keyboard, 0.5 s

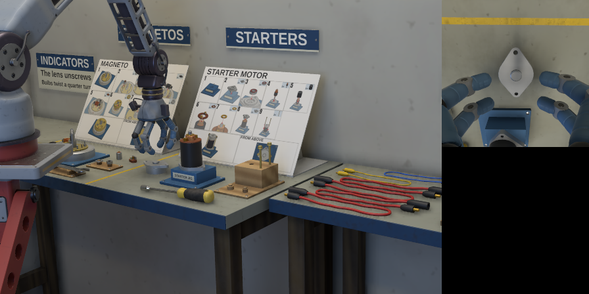R -205 506 2053, 0 100 -1, 60 1 80, 57, tips 18 -36 137, 18 37 137, -18 37 137, -18 -37 137. Base. Camera 573, -1 24 97, 100 4 0

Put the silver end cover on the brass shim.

> a3 f5 w3 e1
